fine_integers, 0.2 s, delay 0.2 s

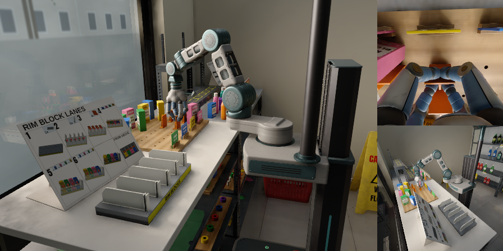R 566 -189 946, 0 0 -100, 74 67 0, 3, tips 0 -10 156, 11 0 156, 0 12 157, -13 0 157. Base. Camera 5 1202 1395, 32 -89 -31, -94 -33 -4
56607,-18902,94617,-12696,-28735,61,344,0,-1002,15594,1092,0,15572,0,1242,15652,-1308,0,15656,0,0,0

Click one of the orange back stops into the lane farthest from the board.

56381,-17730,98174,-12710,-28766,7,0,0,1572,13742,-2446,0,12683,0,-2592,12474,2561,0,12514,6,0,-1
